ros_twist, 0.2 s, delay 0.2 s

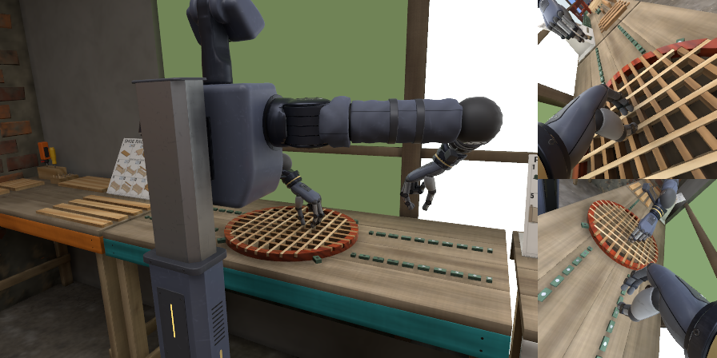R 449 -400 913, 0 0 -100, 0 100 0, 22, tips 15 28 124, 24 66 126, 6 65 125, -9 40 66, -21 39 60. L 420 -57 819, 0 0 -100, 0 100 0, 22, tips 16 -28 125, 23 -66 126, 6 -66 126, -10 -40 66, -22 -39 60. Base. Camera -693 -573 1269, 83 50 -23, 50 -86 -4

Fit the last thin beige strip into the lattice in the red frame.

right_twist: {linear: {x: 0.000, y: 0.000, z: 0.000}, angular: {x: 0.00, y: 0.00, z: 0.00}}
right_gripper: {position: 0.023}
right_thumb: {thumb_x: 0.000, thumb_y: 0.000, thumb_z: 0.000}
right_index: {index_x: 0.000, index_y: 0.000, index_z: 0.000}
right_middle: {middle_x: 0.000, middle_y: 0.000, middle_z: 0.000}
right_ring: {ring_x: 0.000, ring_y: 0.000, ring_z: 0.000}
right_little: {little_x: 0.000, little_y: 0.000, little_z: 0.000}
left_twist: {linear: {x: 0.008, y: 0.105, z: 0.088}, angular: {x: 0.00, y: 0.00, z: 0.00}}
left_gripper: {position: 0.022}
left_thumb: {thumb_x: 0.000, thumb_y: 0.000, thumb_z: 0.000}
left_index: {index_x: 0.000, index_y: 0.000, index_z: 0.000}
left_middle: {middle_x: 0.000, middle_y: 0.000, middle_z: 0.000}
left_ring: {ring_x: 0.000, ring_y: 0.000, ring_z: 0.000}
left_little: {little_x: 0.000, little_y: 0.000, little_z: 0.000}
cmd_vel: {linear: {x: 0.000, y: 0.000}, angular: {z: 0.00}}
